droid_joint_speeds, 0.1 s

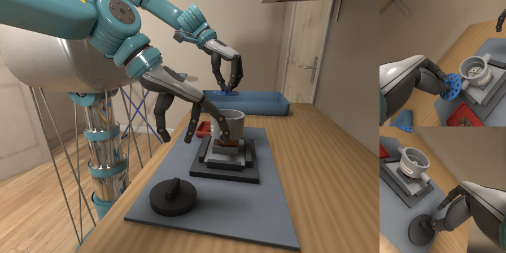R joints 32 66 -64 121 23 -52 58, 391 -272 138, 0 0 -100, 98 18 0, 62, tips 16 13 122, 16 53 126, 5 127 121. L joints 57 19 -83 104 18 -75 72, 454 -15 192, 9 -7 -99, -96 26 -11, 1, tips 15 -38 124, 21 -54 125, 4 -54 125. Torso joints 475. Base. Camera 488 -627 298, -22 91 -35, 97 23 -2

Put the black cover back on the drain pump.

[-0.23, 0.00, -0.10, -0.38, -0.21, 0.57, -0.10, 0.35, 0.000, 0.000, 0.000, 0.000, 0.000, 0.000, 0.000, 0.000, 0.000, -0.08, -0.76, 0.00, -0.78, -0.25, -0.19, 0.37, 1.00, 0.000, 0.000, 0.000, 0.000, 0.000, 0.000, 0.000, 0.000, 0.000, 0.001, 0.000, 0.000, 0.00]
